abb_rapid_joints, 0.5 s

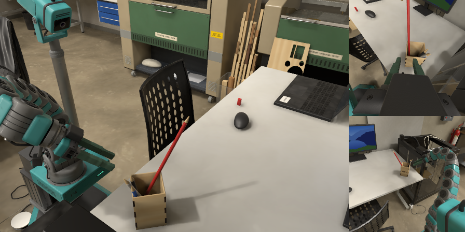R joints 9 6 16 8 17 35 -66, 579 -150 931, 53 55 -64, 72 -69 0, 33. Torso joints 201. Camera 1048 -509 1443, -49 68 -55, 81 59 0
MoveAbsJ [9.4,6.4,16.3,8.4,17.2,35.0,-65.6], vmax, fine, tool0;
g_MoveTo 33.3;
Set_torso [200.7];

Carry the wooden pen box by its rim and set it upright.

MoveAbsJ [9.0,7.4,16.7,5.7,18.4,38.0,-64.0], vmax, fine, tool0;
g_MoveTo 80.0;
